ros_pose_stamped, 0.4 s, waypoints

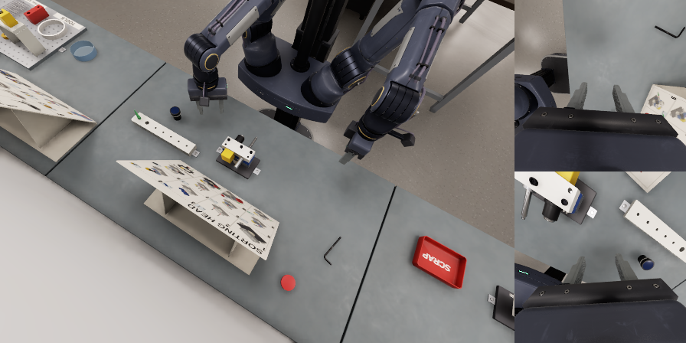R 457 -132 990, 0 1 -100, 60 -80 -1, 56. L 403 320 1057, 0 0 -100, 100 0 0, 48. Base. Camera 838 204 1648, -37 -13 -92, -50 86 9
right_pose: {position: {x: 0.4574, y: -0.1317, z: 0.9896}, orientation: {x: -0.948, y: -0.319, z: -0.001, w: 0.004}}
right_gripper: {position: 0.0559}
left_pose: {position: {x: 0.4027, y: 0.3196, z: 1.0568}, orientation: {x: 0.707, y: 0.707, z: 0.001, w: 0.001}}
left_gripper: {position: 0.0479}
base: {forward: 0.0000, left: 0.0000, turn_left: 0.000}

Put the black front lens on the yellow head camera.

right_pose: {position: {x: 0.4600, y: -0.2423, z: 0.9697}, orientation: {x: -0.761, y: -0.649, z: 0.002, w: 0.002}}
left_pose: {position: {x: 0.4028, y: 0.3190, z: 1.0570}, orientation: {x: 0.710, y: 0.704, z: 0.001, w: -0.001}}
left_gripper: {position: 0.0474}
base: {forward: -0.0005, left: 0.0010, turn_left: -0.001}
